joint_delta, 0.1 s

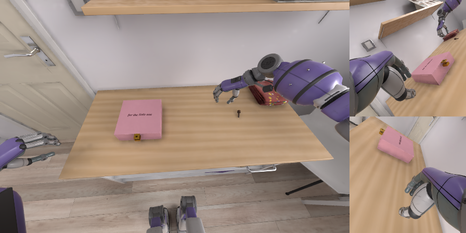R joints 81 56 -61 76 105 -65 -63, 536 -284 872, 0 0 -100, 35 94 0, 40, tips 15 20 124, 21 74 125, 4 75 125, -13 75 121. L joints -28 51 43 101 -40 55 89, 334 411 908, 43 -37 -82, -62 54 -57, 30, tips 15 -24 124, 21 -70 125, 4 -69 125, -12 -70 122. Torso joints 437. Base. Head -5 55. Camera 156 -6 1309, 57 -5 -82, -9 -100 0

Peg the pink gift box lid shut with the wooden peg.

R500501500501500500501501t500500500i500501501m500500500r500500500 L499500501500500500500499t500500500i500500500m500500500r500500500 B500468501
